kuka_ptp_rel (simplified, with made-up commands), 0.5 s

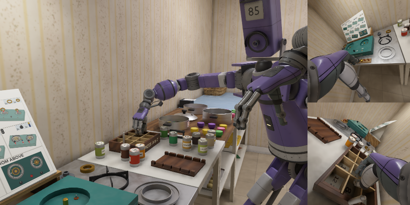R joints 109 56 -101 67 132 -47 -65, 600 -307 902, 7 5 -100, 57 82 8, 16, tips 15 32 124, 24 63 125, 6 62 125, -10 41 65. L joints 29 71 46 117 80 -106 13, 370 442 1146, 0 0 -100, -100 0 0, 96, tips 15 12 123, 21 -106 124, 4 -106 125, -13 -107 122. Torso joints 433. Base. Camera 702 954 1292, -14 -98 -17, -99 14 -1

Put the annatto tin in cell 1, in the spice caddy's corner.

R: PTP_REL {A1 19.05, A2 1.43, A3 -16.18, A4 20.82, A5 -23.34, A6 11.12, A7 48.26}
R: GRIP(15.7)
L: PTP_REL {A1 0.01, A2 0.02, A3 -0.09, A4 0.00, A5 -0.02, A6 0.05, A7 0.03}
